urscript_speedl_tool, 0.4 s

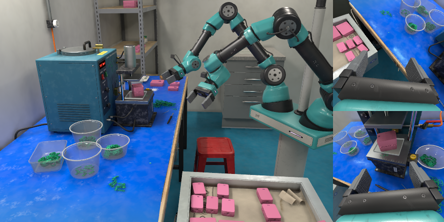R -7 462 1689, -87 42 -26, -29 0 96, 94. L 140 476 1304, -64 57 -51, -62 0 78, 94. Camera 710, -1 37 93, 100 2 0

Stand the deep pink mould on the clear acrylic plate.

halt
